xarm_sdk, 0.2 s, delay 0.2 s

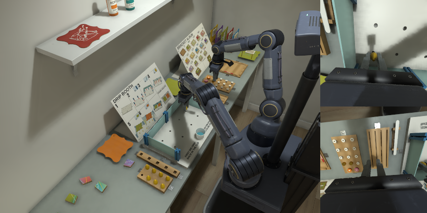R 447 -371 132, 0 1 -100, 0 100 1, 16. L 528 -127 37, 0 0 -100, 0 100 0, 20. Base. Camera 12 834 1097, 43 -58 -69, -83 -55 -6
right.set_servo_cartesian([446.8, -370.7, 131.5, 179.7, 0.0, 180.0])
right.set_gripper_position(122)
left.set_servo_cartesian([528.1, -127.1, 36.5, 179.9, 0.1, -179.7])
left.set_gripper_position(158)
base.move(0.0, 0.0, 0.0)

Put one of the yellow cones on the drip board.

right.set_servo_cartesian([446.8, -370.5, 131.5, 179.7, 0.0, 180.0])
left.set_servo_cartesian([527.8, -127.6, 30.6, 179.8, 0.0, -180.2])
left.set_gripper_position(3)
base.move(0.1, -0.1, 0.0)
